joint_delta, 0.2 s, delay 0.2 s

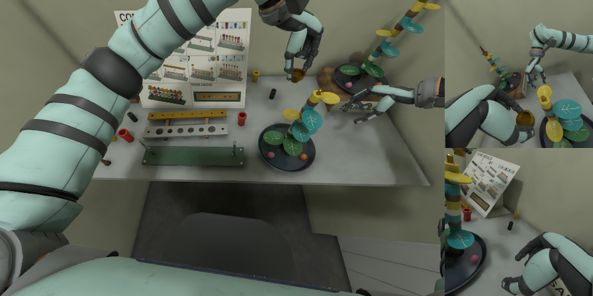R joints 33 54 12 102 120 -110 41, 504 -322 122, -18 38 -91, 90 43 0, 20, tips 12 16 105, 13 62 105, 6 37 62. L joints 96 26 -43 88 112 -95 57, 487 -113 256, -25 -16 -96, -57 82 1, 14, tips 13 -21 105, 13 -58 105, 5 -38 53. Torso joints 171. Base. Camera 181 7 466, 45 8 -89, 12 -99 -3

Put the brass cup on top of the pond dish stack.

R501500499501499500501501t500500500i500499500m500500500 L539446482458467519522486t501487497i501513497m500500501 B500500500
